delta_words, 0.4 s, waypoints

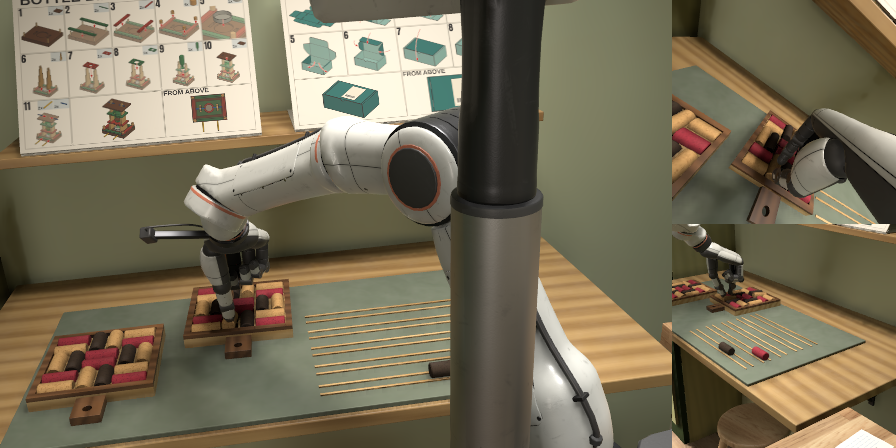R -220 563 1073, -1 100 6, -11 -6 99, 0, tips 21 53 176, 23 82 178, 9 62 106, -14 57 94, -30 55 85. Base. Camera 629, -2 36 93, 100 6 0

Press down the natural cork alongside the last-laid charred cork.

R down 4 near 3 tipaway 2 open 2t501496501i501500500m500500500r500500500l501500500 B500500500
